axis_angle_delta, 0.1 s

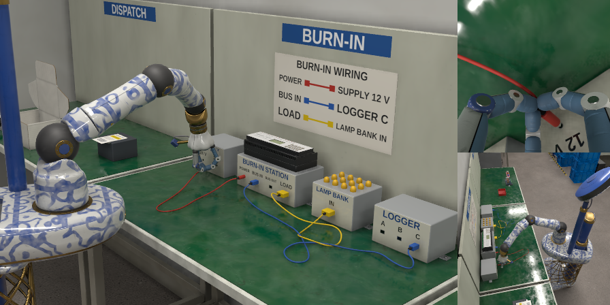R 551 377 833, 14 6 -99, 73 67 15, 1, tips 0 -3 133, 9 7 134, -9 4 132. Base. Camera 52 -1680 1572, 26 92 -30, 96 -27 0

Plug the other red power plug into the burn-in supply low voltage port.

position: 0.2 0.0 -0.1; gripper: 0.0; thumb: 0.0 0.7 -0.5; index: -0.9 -0.7 -0.7; middle: 0.6 -0.2 -0.4
base: 0.0 0.0 0.0
